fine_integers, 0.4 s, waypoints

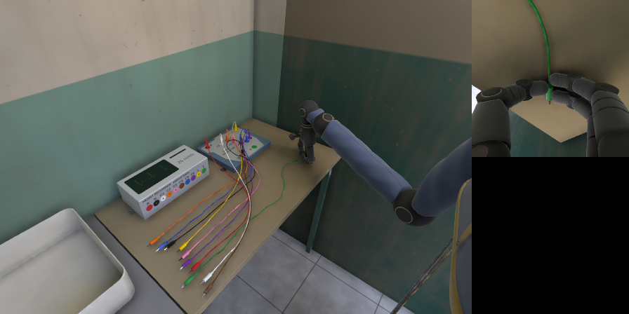R 635 -545 5, -9 -6 -99, 64 -77 -1, 2, tips 0 -14 158, 15 8 161, -15 13 161. Base. Camera 309 452 778, 48 -64 -60, -81 -59 -2
63495,-54471,480,29292,10614,-1614,244,0,-1447,15848,1517,788,16050,-1517,1307,16057,0,0,0

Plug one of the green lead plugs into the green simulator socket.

63554,-54431,850,29298,10613,-1611,0,0,-897,15547,1517,279,15748,-1517,858,15814,-5,19,1
